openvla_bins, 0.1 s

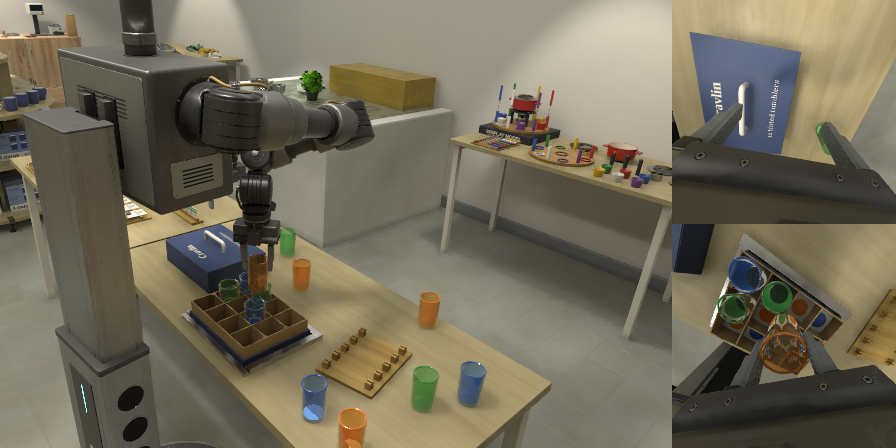R -201 105 1366, -4 91 41, 100 6 -3, 54. L -348 -75 1724, -4 91 41, 79 -22 57, 110. Base. Camera 1654, 4 -91 -41

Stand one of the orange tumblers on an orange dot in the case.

118 135 133 128 128 128 102 128 128 128 128 128 128 255 128 128 128
